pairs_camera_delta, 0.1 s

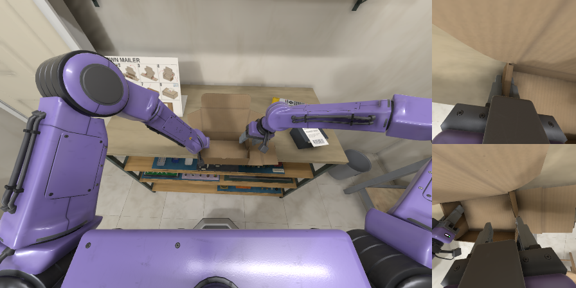R 141 -14 649, -29 35 89, 96 15 25, 53. L -74 -4 743, 2 3 100, 100 2 -2, 13. Base. Head 0 57. Camera 1496, 0 -54 -84

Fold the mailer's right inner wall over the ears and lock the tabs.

R: position x=+64 y=+15 z=-9 rotation rx=+0.2 ry=-2.2 rz=+3.1 grip=+7 | L: position x=-1 y=+4 z=+6 rotation rx=+1.0 ry=-0.1 rz=+0.3 grip=-7 | base forward=+0 left=+0 turn_left=+0.0 | head pan=+0.1 tilt=-0.2
